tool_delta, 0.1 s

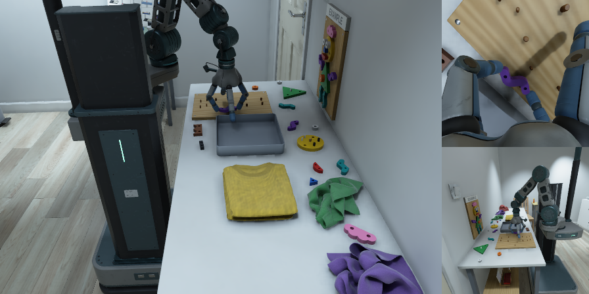R 6 601 1235, 0 100 0, 99 0 14, 65, tips 0 -41 157, 117 0 145, 0 42 157, -116 0 145. Base. Camera 644, -2 54 84, 100 3 0

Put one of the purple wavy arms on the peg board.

R500501482500500523485t500507498i493500505m500489497r507500505 B500500500
